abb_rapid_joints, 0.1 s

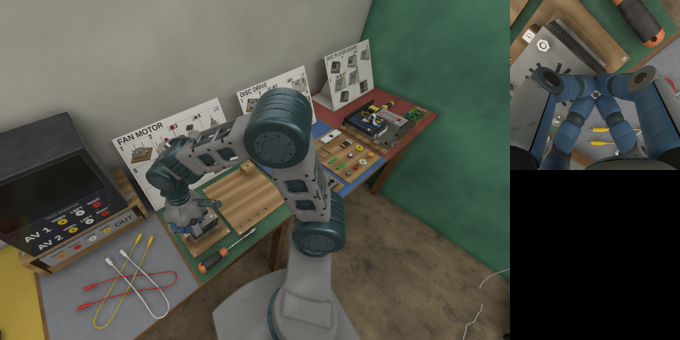R joints 35 -90 17 114 0 49 -53, 395 194 921, 0 0 -100, -31 95 0, 6, tips 0 -12 157, 13 0 157, 0 14 157, -13 0 157. Torso joints 591. Base. Camera 13 134 1561, 62 -24 -75, -37 -93 0
MoveAbsJ [34.5,-90.0,16.8,114.2,0.1,49.1,-52.8], vmax, fine, tool0;
g_MoveTo 6.4;
Set_thumb [0.0,-11.8,156.8];
Set_index [13.5,0.0,157.1];
Set_middle [0.0,13.6,157.2];
Set_ring [-13.3,0.0,156.8];
Set_torso [591.0];
Set_base [0.0,0.0,0.0];

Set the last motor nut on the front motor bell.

MoveAbsJ [34.5,-90.0,17.2,114.4,0.1,48.5,-52.8], vmax, fine, tool0;
g_MoveTo 0.0;
Set_thumb [0.0,-8.3,155.8];
Set_index [8.3,0.0,154.8];
Set_middle [0.0,8.2,154.7];
Set_ring [-9.0,0.0,154.7];
